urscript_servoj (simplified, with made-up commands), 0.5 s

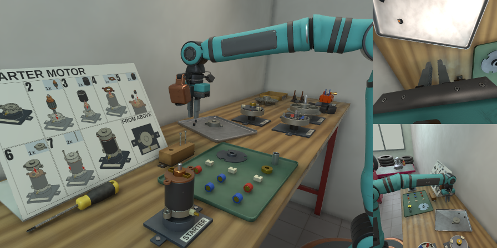R joints 7 5 96 1 80 -83, 699 -72 89, 0 1 -100, -97 24 1, 15. Camera 387 825 339, 34 -90 -29, -93 -36 3
servoj([0.1152, 0.0800, 1.6714, 0.0093, 1.3915, -1.4412])
rq_move(220)

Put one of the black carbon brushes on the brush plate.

servoj([0.2727, 0.1795, 1.6020, 0.0071, 1.3560, -1.6074])
